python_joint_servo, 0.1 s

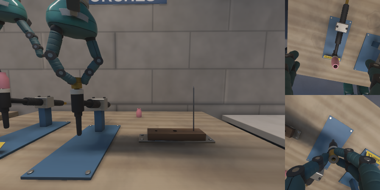R joints 151 29 -103 83 -51 75 140, 457 89 176, 3 0 -100, -41 91 -1, 9, tips 0 -14 145, 12 11 145, -12 13 146. L joints 127 70 -76 68 -77 109 -61, 581 313 258, 0 0 -100, 0 -100 0, 126, tips 0 75 145, 12 -74 147, -12 -74 147. Torso joints 391. Base. Camera 187 -15 160, 98 -15 -9, -15 -99 0
right.servo_j([2.635, 0.508, -1.800, 1.444, -0.896, 1.309, 2.444])
right.gripper.move(0.009)
right.move_thumb(0.000, -0.014, 0.145)
right.move_index(0.012, 0.011, 0.145)
right.move_middle(-0.012, 0.013, 0.146)
left.servo_j([2.225, 1.228, -1.322, 1.188, -1.339, 1.900, -1.070])
left.gripper.move(0.126)
left.move_thumb(0.000, 0.075, 0.145)
left.move_index(0.012, -0.074, 0.147)
left.move_middle(-0.012, -0.074, 0.147)
torso.move(0.391)
base.move(0.000, 0.000, 0.000)

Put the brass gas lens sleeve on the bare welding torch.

right.servo_j([2.649, 0.495, -1.827, 1.428, -0.864, 1.300, 2.598])
right.gripper.move(0.000)
right.move_thumb(0.000, -0.011, 0.144)
right.move_index(0.012, 0.010, 0.145)
right.move_middle(-0.012, 0.010, 0.146)
left.servo_j([2.225, 1.227, -1.322, 1.185, -1.340, 1.900, -1.072])
